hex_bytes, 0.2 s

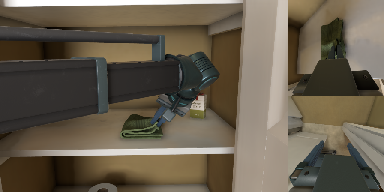R 362 281 -299, 0 100 0, 0 0 -100, 80. L 34 202 665, -36 67 65, 85 52 -6, 6. Camera 1065, 0 18 98, 100 1 0

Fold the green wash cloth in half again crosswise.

8008008008008008000007E680D8017EE7DC81CE92
